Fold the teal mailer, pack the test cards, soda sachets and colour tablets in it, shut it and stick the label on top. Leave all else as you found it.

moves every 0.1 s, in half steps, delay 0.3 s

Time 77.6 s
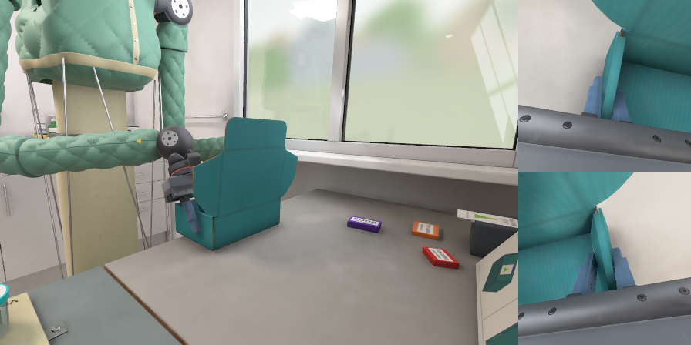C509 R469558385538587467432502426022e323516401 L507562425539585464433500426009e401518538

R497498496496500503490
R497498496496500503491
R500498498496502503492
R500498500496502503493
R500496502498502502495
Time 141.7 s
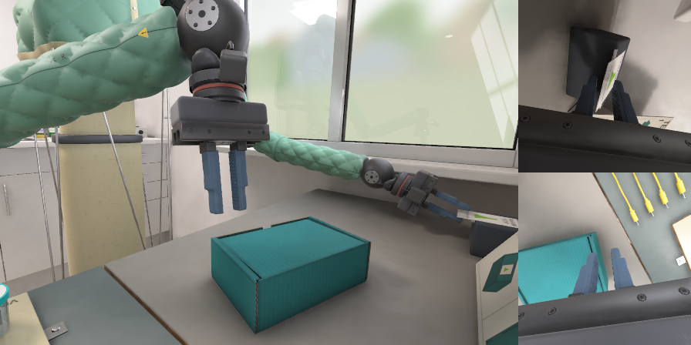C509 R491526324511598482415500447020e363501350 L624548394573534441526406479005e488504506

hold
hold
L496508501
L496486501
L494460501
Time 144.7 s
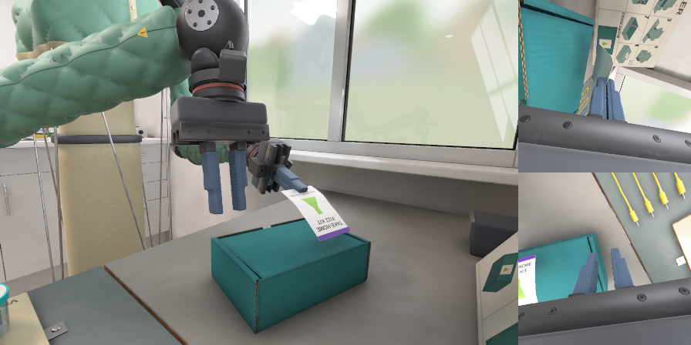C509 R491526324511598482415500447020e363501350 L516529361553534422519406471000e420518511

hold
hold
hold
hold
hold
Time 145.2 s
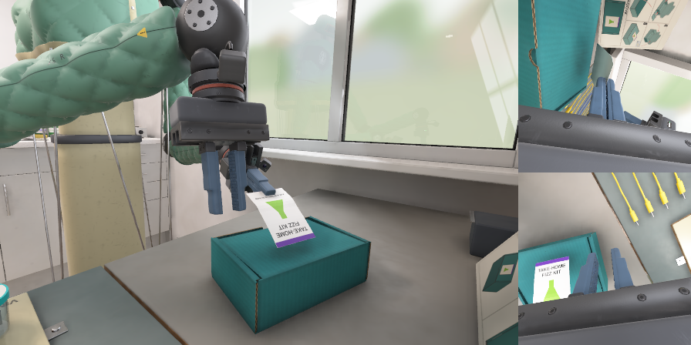C509 R491526323511598482415500447020e363501350 L505529357550535421518406471000e415518511

L500498502
hold
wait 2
R521506514 L501516506
R546516527 L504536507
R567524539 L502546508e509502502
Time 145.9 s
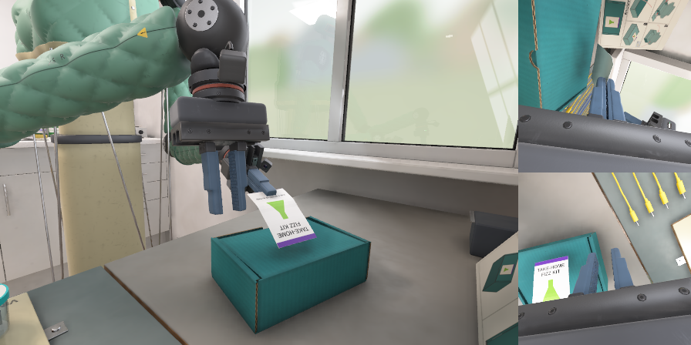C509 R491526324511598482415500447020e363501350 L506530358550535421518406471000e415518511

R576526542e569490521 L499544506e508502500
R578528543e572488522 L497540507
R574532542 L495534505
R558540533 L495526505
R544544524500498498500 L495516503
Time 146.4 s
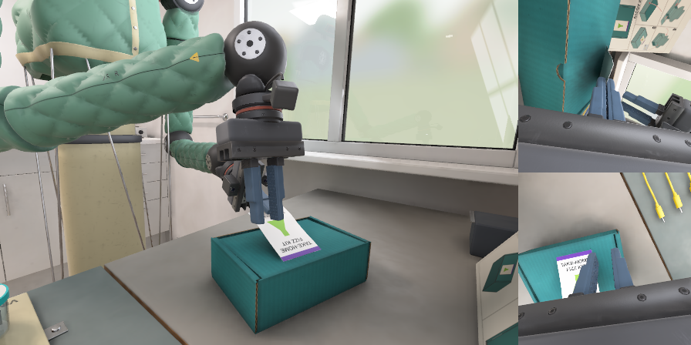C509 R508533332510598482415500448020e378499355 L506541359550534421519406471000e415518512

R524546516 L496508501
R510540508
R500532502
R496522499 L498496500500500500512
R496512499 L498494500
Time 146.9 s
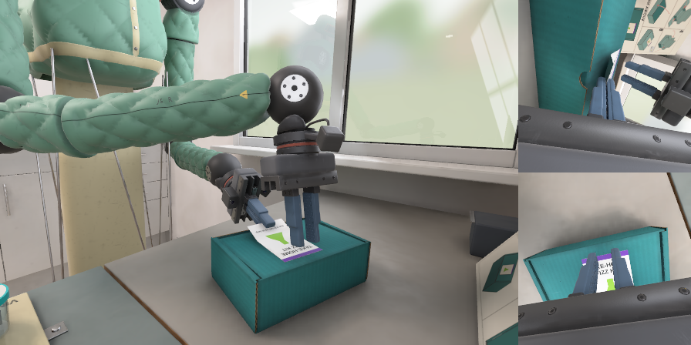C509 R518545338511598482415500447020e387499361 L506545359550534421519406471000e414517512

L498492500
L496494501
L496496503
L486494519
L473494538
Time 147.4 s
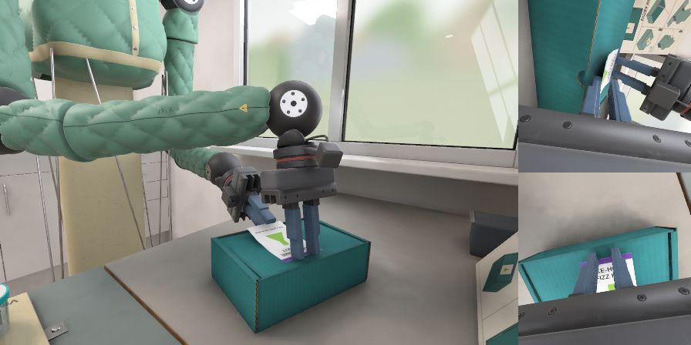C509 R518547338511598482415500447020e387499361 L506544360550534421519406471012e414517512

L463500548
L464512546
L477544527
R496504503 L496564503
R487504515 L506554489
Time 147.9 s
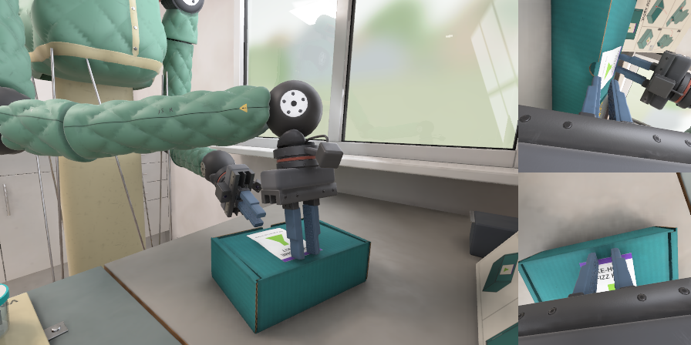C509 R518547338511598482415500447020e387499361 L499545369550535421519406471012e408515520

R476506531 L506526489
R468506545 L503506493
R464506552e472516514
R464506552
R464506554
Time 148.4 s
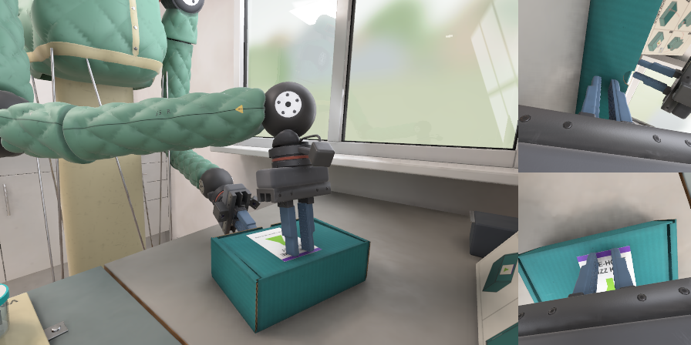C509 R515547343512598482415500447020e383501364 L500556368550534421519406471012e407516518

R464508554
R467506550
R470508545
R473502536 L498498502
R478474523 L490494522e504498522
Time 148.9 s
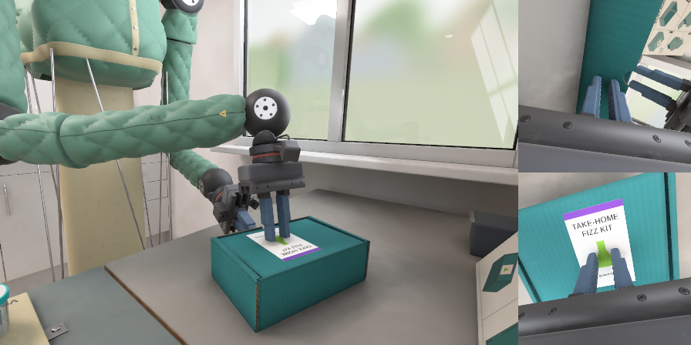C509 R508548355512597481415500447020e375506368 L500556368550534421519406471012e408516518

R479442508502500502507 L483488548500500500508
R468414492e489494476 L494474573
R448410486500500500521e474494471 L513462583500500500525
R431420481e460498471 L532452577
R422432477500500502515e450502473 L543450569500500498516
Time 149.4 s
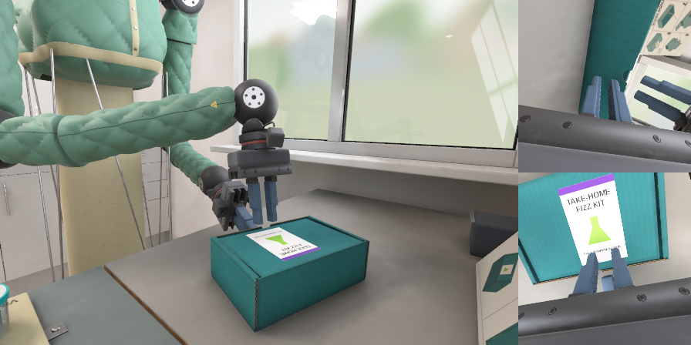C509 R501538359511598482415500447027e371507368 L498554377550535421519406471020e407514528

R421442473e450500473 L545452560
R430448477500500500514e452500477 L539458551500500500517
R439456480e459498480 L533464544
R454468487e474498485 L523474534
R474480493 L512484520
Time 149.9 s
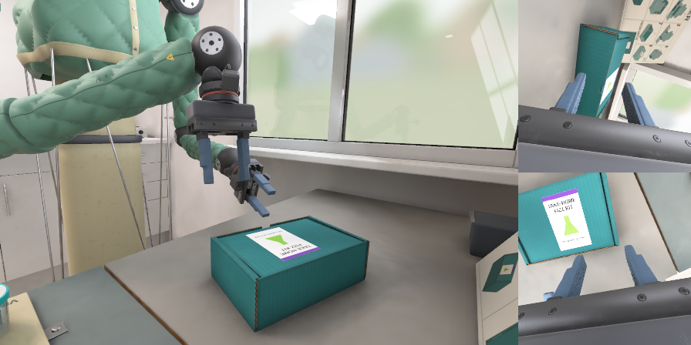C509 R483521354512598482415500447070e357507362 L509542395550535421518406471070e418509547

R489492498
hold
hold
R498498498
hold
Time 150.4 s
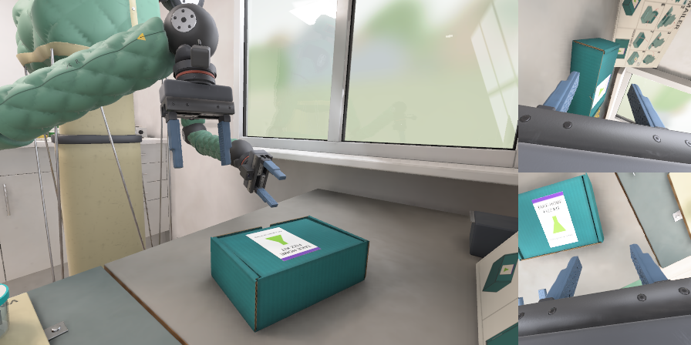C509 R477516352512598482415500447070e353507360 L512539399550534421519406471070e422507551

R498498498 L496496499
hold
hold
hold
hold
hold
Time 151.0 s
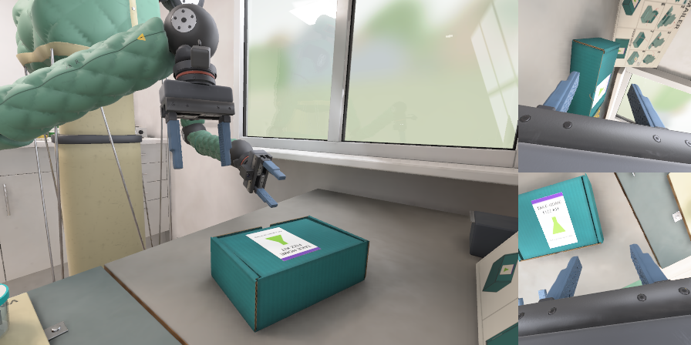C509 R477517352511598482415500447070e353507360 L512538399550534421518406471070e422507551

hold
hold
hold
hold
hold
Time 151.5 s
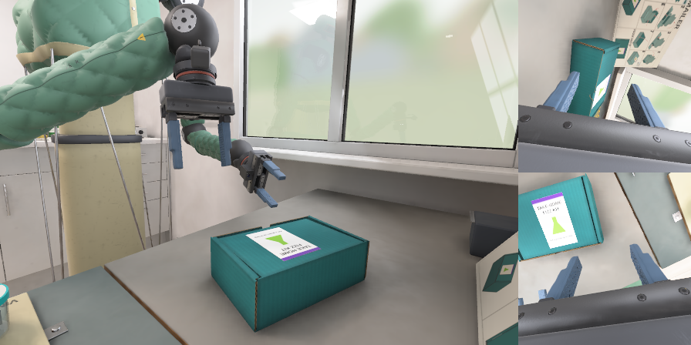C509 R477517352511598482415500447070e353507360 L512538399550534421518406471070e422507551

hold
hold
hold
hold
hold
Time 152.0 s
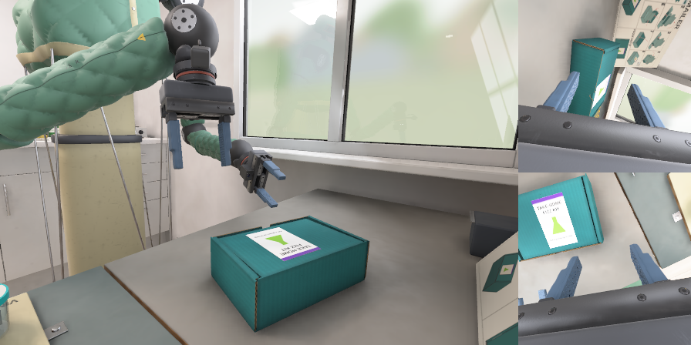C509 R477517352511598482415500447070e353507360 L512538399550534421518406471070e422507551

done
